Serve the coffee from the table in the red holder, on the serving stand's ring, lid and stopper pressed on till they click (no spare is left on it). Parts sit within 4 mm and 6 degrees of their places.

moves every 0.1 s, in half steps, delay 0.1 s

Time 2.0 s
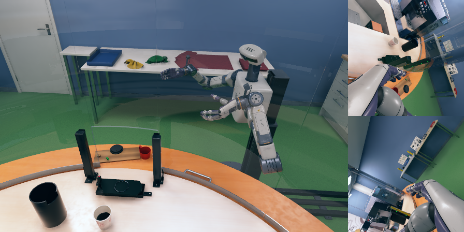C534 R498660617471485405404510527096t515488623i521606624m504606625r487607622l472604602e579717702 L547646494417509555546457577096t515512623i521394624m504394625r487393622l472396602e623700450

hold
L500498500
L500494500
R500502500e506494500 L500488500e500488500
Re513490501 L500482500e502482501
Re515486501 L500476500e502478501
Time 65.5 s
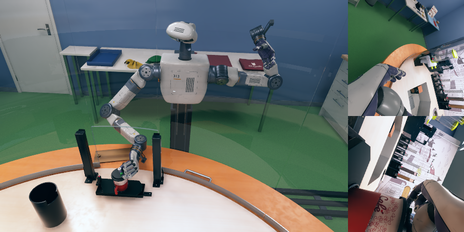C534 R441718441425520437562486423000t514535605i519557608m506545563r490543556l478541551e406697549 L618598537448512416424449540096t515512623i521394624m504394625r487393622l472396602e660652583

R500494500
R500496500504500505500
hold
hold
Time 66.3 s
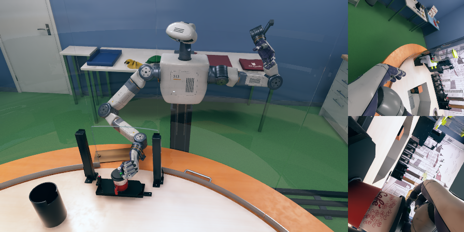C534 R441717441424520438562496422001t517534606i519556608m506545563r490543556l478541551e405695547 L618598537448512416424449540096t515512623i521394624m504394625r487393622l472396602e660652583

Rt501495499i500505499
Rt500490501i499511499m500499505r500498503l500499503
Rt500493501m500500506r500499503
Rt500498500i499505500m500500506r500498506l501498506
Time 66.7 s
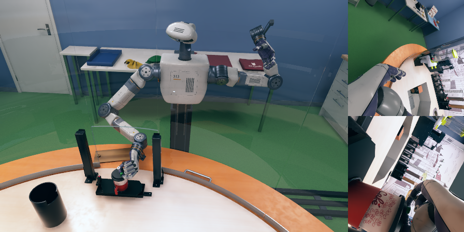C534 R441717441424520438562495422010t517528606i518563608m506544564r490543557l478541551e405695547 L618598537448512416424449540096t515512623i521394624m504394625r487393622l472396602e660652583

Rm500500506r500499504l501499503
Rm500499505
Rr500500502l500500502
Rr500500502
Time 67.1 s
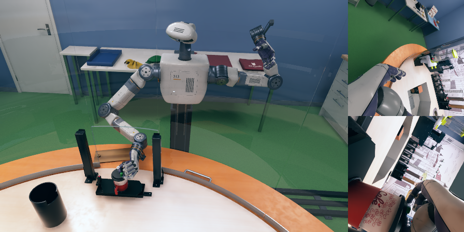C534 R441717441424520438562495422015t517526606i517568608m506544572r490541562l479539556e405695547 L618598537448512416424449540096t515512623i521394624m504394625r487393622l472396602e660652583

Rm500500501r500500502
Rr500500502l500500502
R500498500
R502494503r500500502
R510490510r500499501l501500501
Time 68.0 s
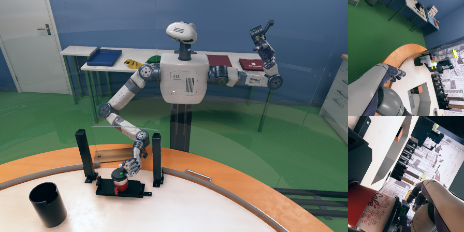C534 R444715444424520438562495422014t517526606i517568608m506543574r490540566l479539560e405696548 L618598537448512416424449540096t515512623i521394624m504394625r487393622l472396602e660652583

R483496589
R483502595e460472556
R486510595e464472554
R487516597e466472554
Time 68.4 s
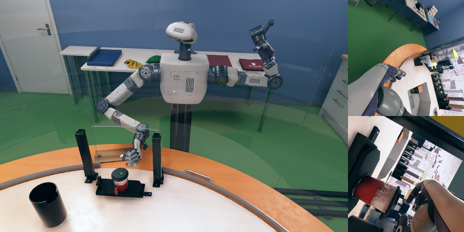C534 R442714461424521438563496422014t517526606i517568608m506543574r490540566l479539560e397692558 L618598537448512416424449540096t515512623i521394624m504394625r487393622l472396602e660652583

R486516595e471472553
R486512595497502500500e474468551
R484510594
R488508573
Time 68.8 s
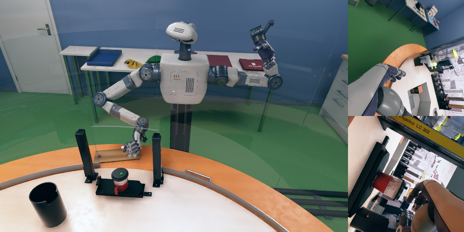C534 R439717481424521438563496422014t517526606i517568608m506543574r490540566l479539560e391686569 L618598537448512416424449540096t515512623i521394624m504394625r487393622l472396602e660652583

R494504538
hold
hold
hold
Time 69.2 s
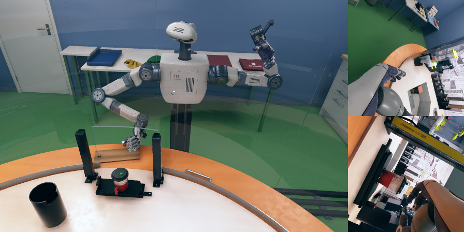C534 R438718490424520438562495422014t517526606i517568608m506543574r490540566l479539560e389682574 L618598537448512416424449540096t515512623i521394624m504394625r487393622l472396602e660652583

hold
hold
hold
hold
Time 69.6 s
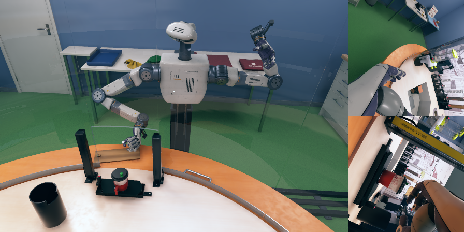C534 R438718490424520438562495422014t517526606i517568608m506543574r490540566l479539560e389682574 L618598537448512416424449540096t515512623i521394624m504394625r487393622l472396602e660652583

hold
hold
hold
hold
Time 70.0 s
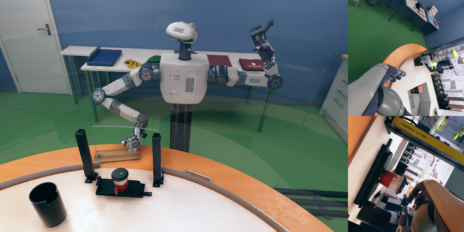C534 R438718490424520438562495422014t517526606i517568608m506543574r490540566l479539560e389682574 L618598537448512416424449540096t515512623i521394624m504394625r487393622l472396602e660652583

hold
hold
hold
hold
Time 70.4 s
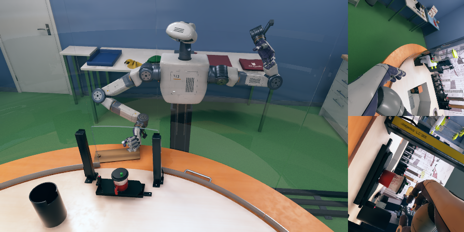C534 R438718490424520438562495422014t517526606i517568608m506543574r490540566l479539560e389682574 L618598537448512416424449540096t515512623i521394624m504394625r487393622l472396602e660652583

done
